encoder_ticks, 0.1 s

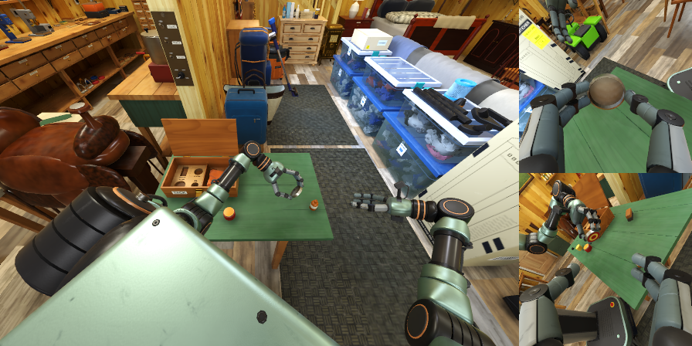R joints 37 4 59 71 -101 39, 568 -52 224, -12 91 -40, 82 -14 -56, 75, tips 0 -46 145, 12 45 147, -12 46 147. L joints 15 18 88 74 -91 -18, 516 160 181, 12 -84 -53, -87 17 -47, 46, tips 0 35 145, 12 -30 146, -12 -28 146. Torso joints 749. Base. Camera 106 56 758, 53 36 -77, 57 -82 1
2466,2093,2719,2853,897,2493,75,0,-46,145,12,45,147,-12,46,147,2221,2249,3045,2893,1016,1839,46,0,35,145,12,-30,146,-12,-28,146,749,0,0,2048

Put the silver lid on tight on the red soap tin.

2403,2101,2744,2986,943,2541,75,0,-47,145,12,46,147,-12,46,147,2254,2180,2962,2985,1026,1739,32,0,21,142,12,-19,144,-12,-19,144,749,0,0,2048
